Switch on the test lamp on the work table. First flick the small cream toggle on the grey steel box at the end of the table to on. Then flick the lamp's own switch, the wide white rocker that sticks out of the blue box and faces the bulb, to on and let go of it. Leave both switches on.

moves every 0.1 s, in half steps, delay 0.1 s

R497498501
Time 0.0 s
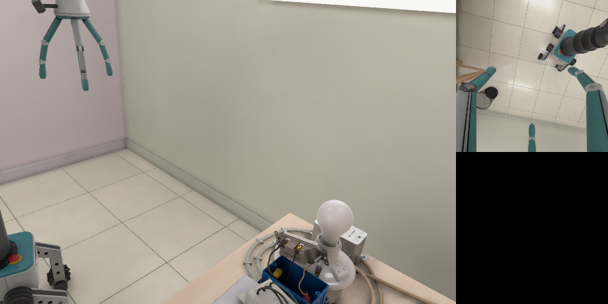C525 R406549460500600500451500587175t500404700i583548700m417548700e370461379

B503497500
B512490500
B524480500
B535470500
B542464500
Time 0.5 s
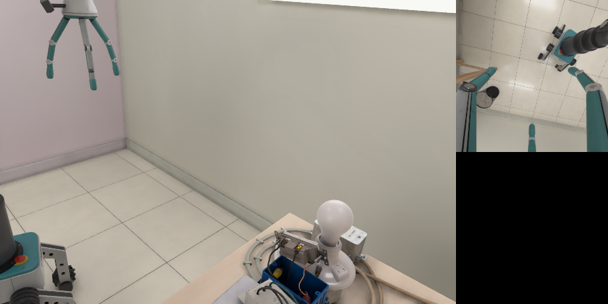C525 R414548460500600500451500587175t500404700i583548700m417548700e377462378

B545461500
B545462500
B540467500
B533474500
B522483500
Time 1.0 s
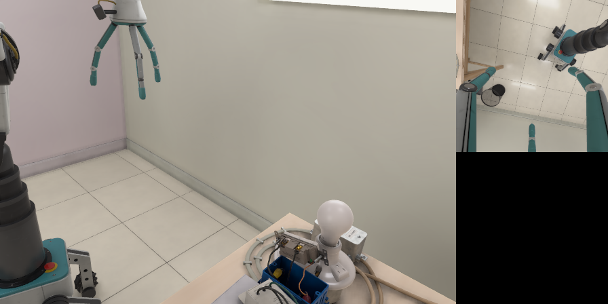C525 R444549452499600501451499587175t500404700i583548700m417548700e405462372

B510492500
hold
hold
hold
hold
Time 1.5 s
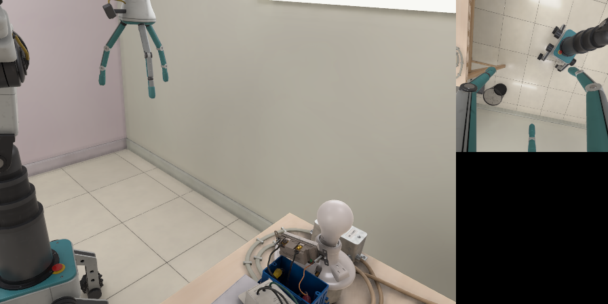C525 R447548453500600500451500587175t500404700i583548700m417548700e412460373

hold
hold
hold
hold
hold
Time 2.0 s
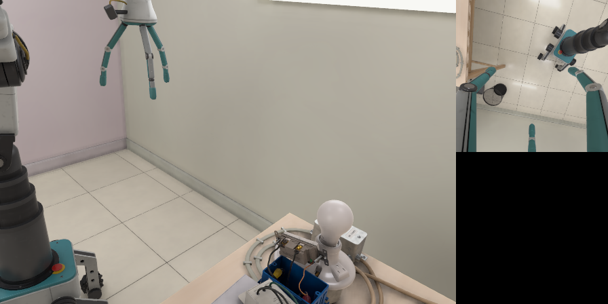C525 R448549452500600500451500587175t500404700i583548700m417548700e412461371

hold
Rt500507503i497499502m503498502
Rt500546514i485493507m514492507
Rt500593512i455478514m543475514
Rt500624490i428465511m568459511
Rt500621458i432467504m565461504
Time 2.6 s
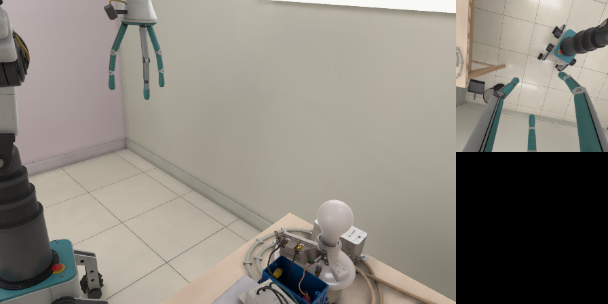C525 R448549452500600500451500587082t500481715i552533712m447530712e412461371

Rt500569466i461481499m538477499
Rt500525484m513493499
Rt500503498i501500500m499501500
Rt500490507i500497492m504500492
Rt500460519i503496471m498503469
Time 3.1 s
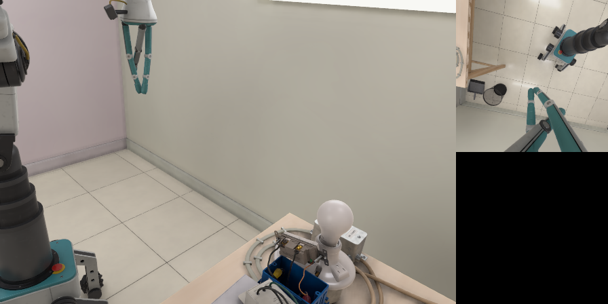C525 R448549452500600500451500587043t500571680i501508712m497499711e412461371

Rt500441520i505496445m493507446
Rt500449512i509499445m486512448
Ri511502469m489510475
Rt500480506m499505490
Rt500490500i505502495m498502494
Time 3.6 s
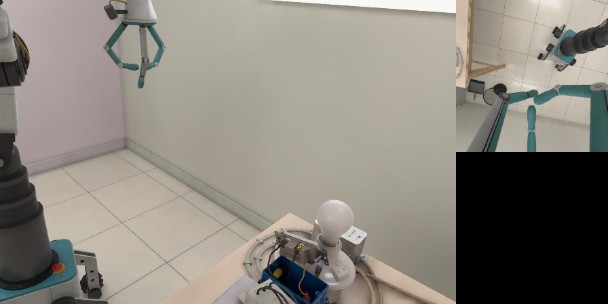C525 R448549452500600500451500587010t500508700i510507651m488506652e412461371

Rt500493500
R501500498e509512491
R513502493498498499500e523524485
R532508485496494496500e535532484
R559516472493490492500e538532488
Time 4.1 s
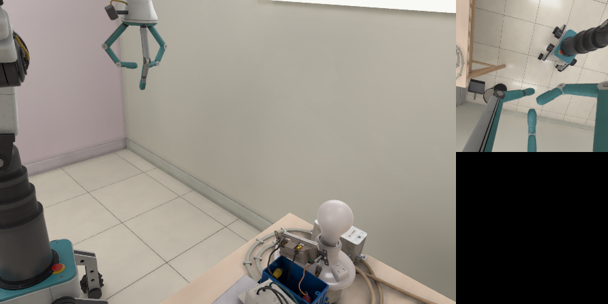C525 R450549451500600499450501587009t500500700i514507646m487508646e415463370

R584522462488486487500e537526494
R602528453487482487500e534522499
R614534448485480486500e535520502
R618538443483480485500e534520504
R618538443484480483500e536522505
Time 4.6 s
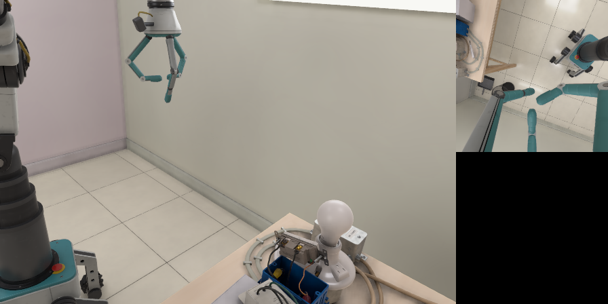C525 R471556441509599491441512580009t500500700i514507646m487508646e422468370

R618540443482480482500e536522505
R618540443484480483500
R618544443482480482500
R618544443484480483500
R616546442484480483500
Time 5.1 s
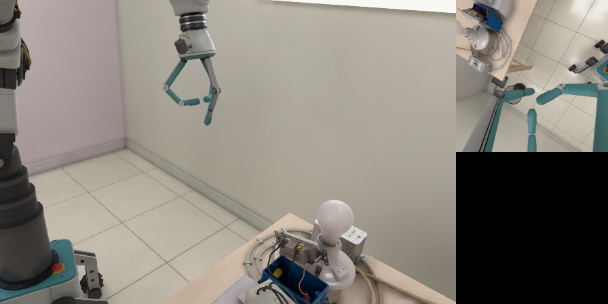C525 R494563430520597483433526570009t500500700i514507646m487508646e428471372

R616546444484480483500
R614548443484480483500
R614550443482480482500
R614552443482478482500
R614552443484478483500
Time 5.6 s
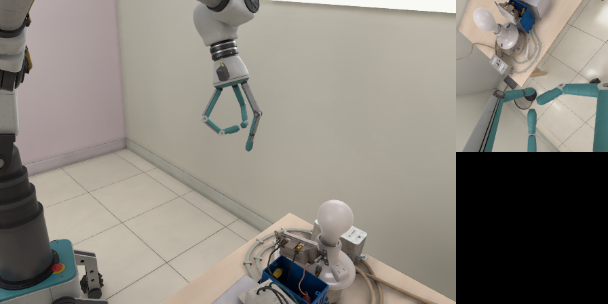C525 R519573417533591476428540556009t500500700i514507646m487508646e435476374

R614554443484478483500
R614556443484480483500
R614558443484480483500
R608556445484480483500
R603554447486480484500
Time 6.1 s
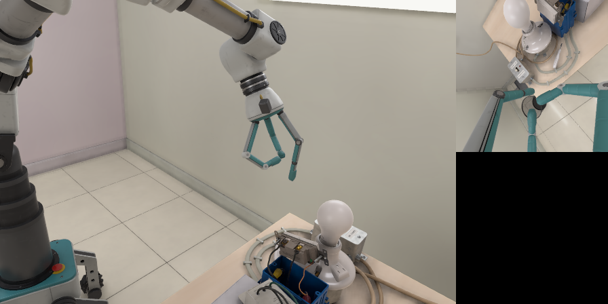C525 R544585406546584472426553540009t500500700i514507646m487508646e444483378

R588546455488482485500
R565534465490488488500
R539520480493492492500
R518508491
R505500498
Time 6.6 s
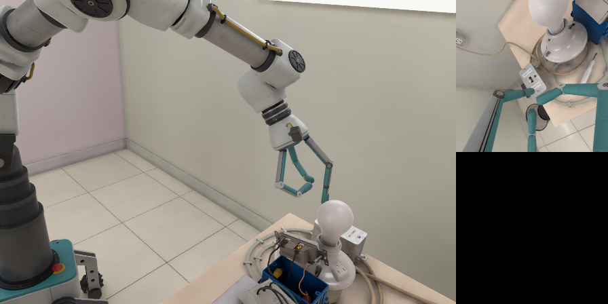C525 R559593397554579471427562529009t500500700i514507646m487508646e451490381

hold
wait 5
R493494501
hold
hold
hold
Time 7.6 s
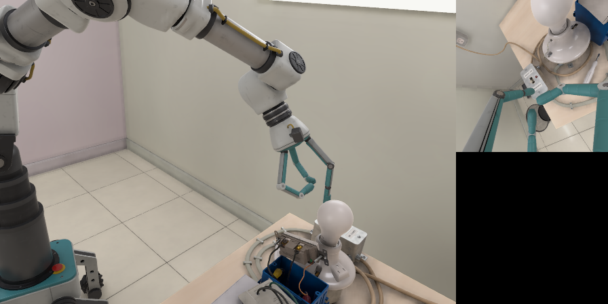C525 R560593397555578471427562528009t500500700i514507646m487508646e451490381

hold
R500504500
R505514498
R512530495
R517538493
R519536489
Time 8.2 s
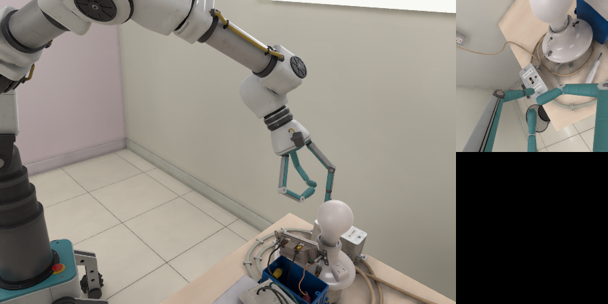C525 R562597397555578470427562528009t500500700i514507646m487508646e453493382

R518528487
R518516482
R516506481
R519500480
R518498482
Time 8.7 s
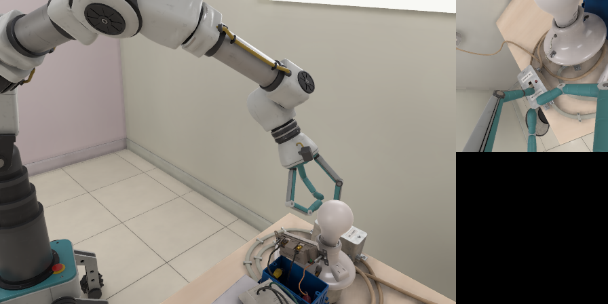C525 R565601394555578470427562528009t500501699i514507646m487508646e455496383

R517496479t500497501
R517496479t500493503
R512488481501500498500
R502474487503498499500t500491504
R482442491505498498500
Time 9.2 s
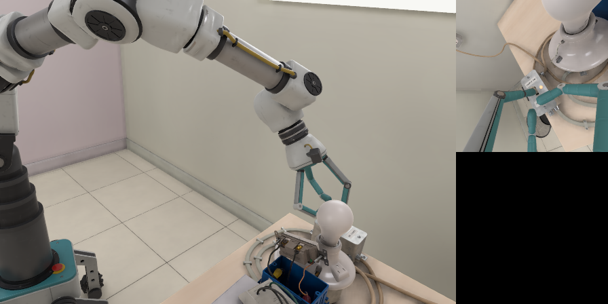C525 R569600391555578471427562528011t500503698i514507646m487508646e456499382

R465414489508498497500e453480438
R439394483511498496500t500501499
R419390475513498497500t500503499
R407404467512498499500e405508383
R405420461512498499500e404520389
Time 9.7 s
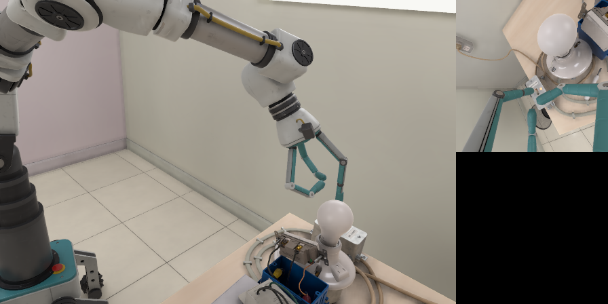C525 R560583387557579477428562531009t500499700i514507646m487508646e445494369

R407436453510498498500e404512407
R410448443510498498500e400484432
R411454433510498498500e396462450
R413464418511498501500e394468453
R423474412511498501500
